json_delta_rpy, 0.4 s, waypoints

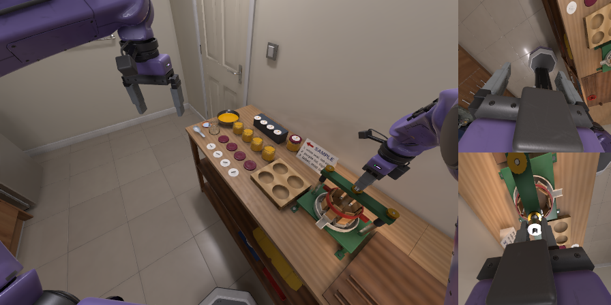R 482 -390 263, 1 1 -100, -59 81 0, 27. L 494 228 482, 0 0 -100, 0 -100 0, 94. Base. Camera 131 9 708, 70 8 -71, 11 -99 0

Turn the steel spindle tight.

{"right": {"position": {"x": -0.5, "y": 0.4, "z": -0.1}, "rotation": {"roll": -0.4, "pitch": -0.1, "yaw": 37.5}, "grip": 0.44}, "left": {"position": {"x": 0.0, "y": 0.2, "z": -0.2}}}
